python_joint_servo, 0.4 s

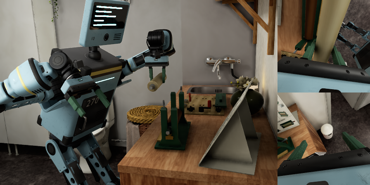R joints 143 91 -89 127 -102 79 41, 464 -442 1140, 70 -6 -71, -8 -100 0, 110. L joints 140 24 -85 98 -65 101 4, 439 73 1142, 0 -1 -100, -96 -29 1, 49. Torso joints 417. Base. Camera 1073 -1136 1381, -51 83 -21, 86 52 -6
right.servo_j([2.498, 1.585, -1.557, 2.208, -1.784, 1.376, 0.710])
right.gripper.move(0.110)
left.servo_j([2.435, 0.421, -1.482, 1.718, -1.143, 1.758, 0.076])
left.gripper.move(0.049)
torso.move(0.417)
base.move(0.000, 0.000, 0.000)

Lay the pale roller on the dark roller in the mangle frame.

right.servo_j([2.498, 1.586, -1.557, 2.209, -1.784, 1.376, 0.710])
left.servo_j([2.411, 0.336, -1.498, 1.549, -1.191, 1.771, -0.014])
left.gripper.move(0.040)
